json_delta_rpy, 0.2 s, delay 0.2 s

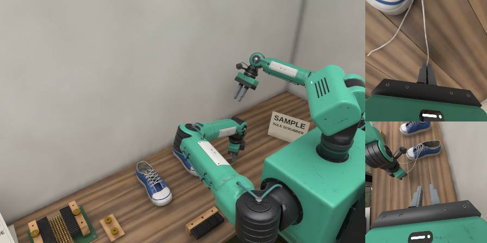R 700 -308 273, 1 57 -82, 100 -1 1, 19. L 550 -165 44, 0 -2 -100, 56 -83 1, 2. Base. Camera -200 650 1073, 67 -46 -59, -58 -81 -3

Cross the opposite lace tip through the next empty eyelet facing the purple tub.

{"left": {"position": {"x": -7.3, "y": -6.9, "z": -11.9}, "rotation": {"roll": -0.2, "pitch": 0.8, "yaw": 2.6}, "grip": 0.00}}
